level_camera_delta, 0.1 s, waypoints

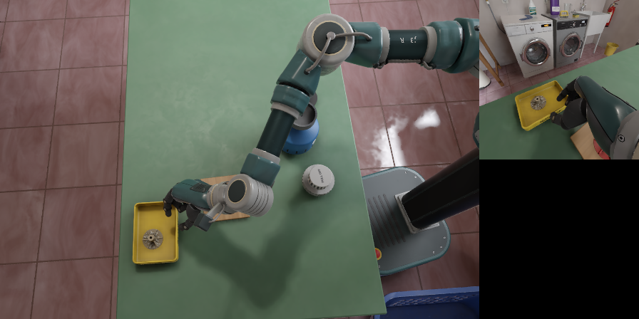R -144 854 177, -40 83 -39, -72 -1 70, 16, tips 15 25 124, 15 69 125, 6 44 74, -10 40 66, -21 40 59. Base. Camera 915, 0 94 35, 100 0 0

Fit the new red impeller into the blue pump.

R548500526497516503501t500500500i500500500m499500501r500500500l501499501
